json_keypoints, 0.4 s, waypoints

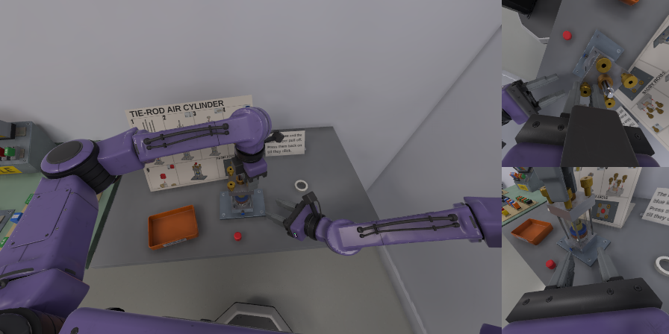R 431 -35 97, 51 74 -45, 83 -56 1, 44. L 467 44 179, 0 0 -100, 86 52 0, 21. Base. Head 6 51. Camera 126 8 681, 62 6 -78, 10 -99 0
{"right": {"points": [370.4, -123.3, 151.6, 404.8, -17.1, 97.2, 457.5, -53.1, 97.7]}, "left": {"points": [466.6, 44.4, 299.3, 484.3, 55.0, 179.3, 448.9, 33.7, 179.3]}, "base": [0.0, 0.0, 0.000], "head": [0.102, 0.899]}

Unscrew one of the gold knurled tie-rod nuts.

{"right": {"points": [370.1, -123.6, 151.4, 404.5, -17.3, 97.1, 457.2, -53.4, 97.7]}, "left": {"points": [465.6, 44.2, 299.0, 465.5, 54.2, 179.0, 466.1, 34.2, 179.0]}, "base": [-0.1, 0.0, 0.000]}
